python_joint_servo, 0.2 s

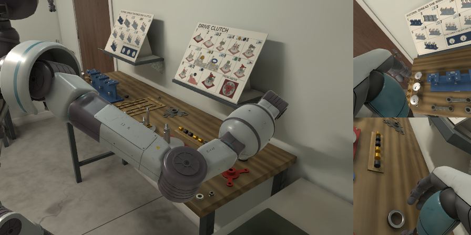R joints -1 65 37 87 94 -75 -50, 509 -744 78, 1 0 -100, 86 51 1, 54, tips 21 21 153, 34 95 155, 9 95 154. L joints 106 56 -34 96 68 -110 25, 692 430 541, 0 0 -100, -100 0 0, 119, tips 21 14 152, 30 -130 154, 6 -130 154. Torso joints 489. Base. Camera -588 -898 702, 83 36 -42, 40 -92 0
right.servo_j([-0.016, 1.131, 0.650, 1.518, 1.636, -1.308, -0.869])
right.gripper.move(0.054)
right.move_thumb(0.021, 0.021, 0.153)
right.move_index(0.034, 0.095, 0.155)
right.move_middle(0.009, 0.095, 0.154)
left.servo_j([1.851, 0.980, -0.594, 1.676, 1.195, -1.911, 0.432])
left.gripper.move(0.119)
left.move_thumb(0.021, 0.014, 0.152)
left.move_index(0.030, -0.130, 0.154)
left.move_middle(0.006, -0.130, 0.154)
torso.move(0.489)
base.move(0.000, 0.000, 0.000)

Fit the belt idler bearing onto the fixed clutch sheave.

right.servo_j([-0.015, 1.132, 0.648, 1.518, 1.636, -1.308, -0.869])
right.gripper.move(0.057)
right.move_thumb(0.021, 0.019, 0.153)
right.move_index(0.034, 0.097, 0.155)
right.move_middle(0.009, 0.097, 0.154)
